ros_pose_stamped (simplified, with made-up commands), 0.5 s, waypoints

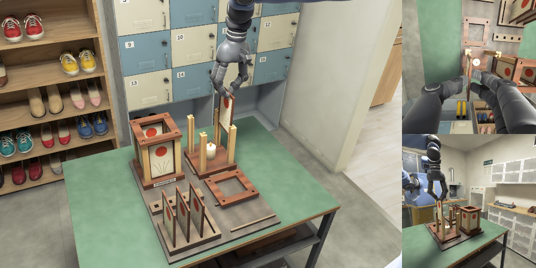R 826 -270 310, 2 7 -100, 18 98 7, 0, tips 0 -11 176, 15 12 177, -15 12 177. Base. Camera 67 369 880, 65 -46 -61, -56 -83 2
pose: {position: {x: 0.8258, y: -0.2703, z: 0.3096}, orientation: {x: 0.091, y: 0.995, z: 0.036, w: 0.006}}
gripper: {position: 0.0002}
thumb: {thumb_x: 0.0000, thumb_y: -0.0109, thumb_z: 0.1761}
index: {index_x: 0.0152, index_y: 0.0119, index_z: 0.1775}
middle: {middle_x: -0.0152, middle_y: 0.0115, middle_z: 0.1771}
base: {forward: 0.0000, left: 0.0000, turn_left: 0.000}

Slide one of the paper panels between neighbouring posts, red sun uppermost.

pose: {position: {x: 0.8246, y: -0.2703, z: 0.2550}, orientation: {x: 0.092, y: 0.995, z: 0.038, w: 0.002}}
gripper: {position: 0.0000}
thumb: {thumb_x: 0.0000, thumb_y: -0.0018, thumb_z: 0.1719}
index: {index_x: 0.0152, index_y: 0.0049, index_z: 0.1747}
middle: {middle_x: -0.0152, middle_y: 0.0038, middle_z: 0.1736}
base: {forward: 0.0000, left: 0.0000, turn_left: -0.001}
